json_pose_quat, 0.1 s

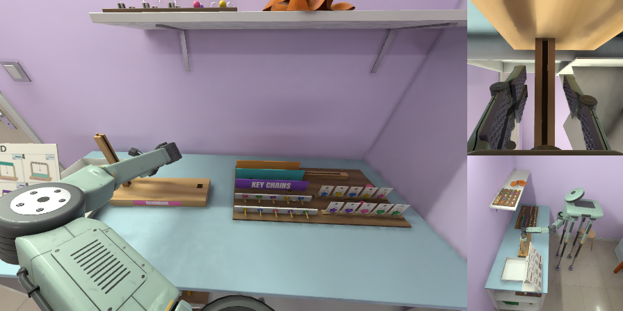R 706 486 101, -3 88 -47, -100 -4 0, 46. Base. Head 3 36. Camera 243 4 556, 81 4 -59, 5 -100 0
{"arm": {"position": [0.706, 0.486, 0.101], "rotation": [0.359, -0.617, 0.594, 0.371], "gripper": 0.046}, "base": [0.000, 0.000, 0.000], "head": [0.051, 0.626]}

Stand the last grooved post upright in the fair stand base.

{}
